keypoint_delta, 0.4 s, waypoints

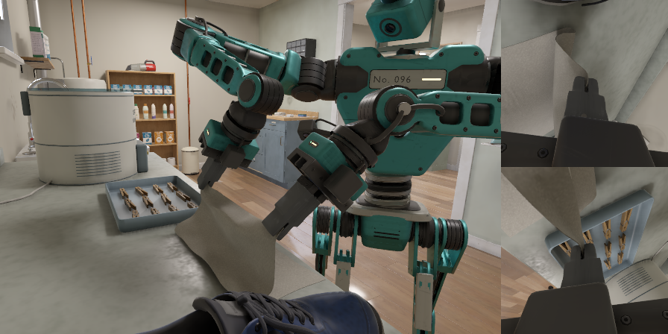R -87 171 618, -50 81 30, -83 -34 -44, 2. L 36 170 400, -69 71 -13, -64 -68 -34, 2. Camera 272, 0 22 98, 100 -1 0

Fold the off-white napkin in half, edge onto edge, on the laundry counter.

R529541516495498498502501502 L529543516502502501496496498
